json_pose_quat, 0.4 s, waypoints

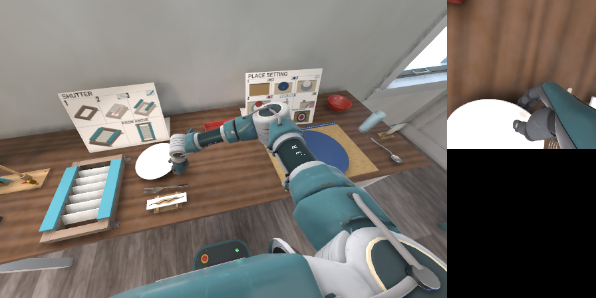R 529 152 45, 42 71 -56, -27 -49 -83, 13, tips 15 39 125, 24 67 126, 6 67 126, -10 40 66, -22 39 59. Base. Camera 125 -17 670, 56 -12 -82, -21 -98 0
{"arm": {"position": [0.529, 0.152, 0.045], "rotation": [0.451, -0.854, 0.226, -0.124], "gripper": 0.013, "thumb": [0.015, 0.039, 0.125], "index": [0.024, 0.067, 0.126], "middle": [0.006, 0.067, 0.126], "ring": [-0.010, 0.040, 0.066], "little": [-0.022, 0.039, 0.059]}, "base": [0.000, 0.000, 0.000]}

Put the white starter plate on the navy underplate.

{"arm": {"gripper": 0.000, "thumb": [0.018, 0.065, 0.113], "index": [0.022, 0.052, 0.121], "middle": [0.006, 0.054, 0.120], "ring": [-0.010, 0.040, 0.063], "little": [-0.021, 0.039, 0.056]}}
